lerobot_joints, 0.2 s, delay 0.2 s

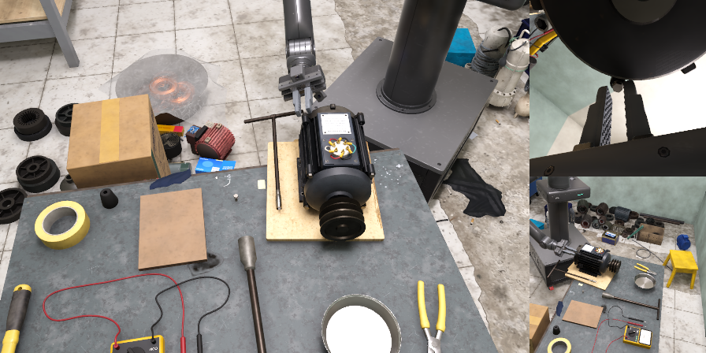R joints 87 107 37 105 61 42 -166, 509 -96 162, 82 57 0, -53 76 38, 15. Camera 1180 293 871, -50 -38 -78, -59 81 -1
{"j1.pos": 87.0, "j2.pos": 107.4, "j3.pos": 37.1, "j4.pos": 104.6, "j5.pos": 60.7, "j6.pos": 42.2, "j7.pos": -165.6, "grip.pos": 14}

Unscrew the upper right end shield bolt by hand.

{"j1.pos": 82.0, "j2.pos": 103.9, "j3.pos": 33.8, "j4.pos": 104.4, "j5.pos": 67.8, "j6.pos": 47.1, "j7.pos": -131.9, "grip.pos": 14}
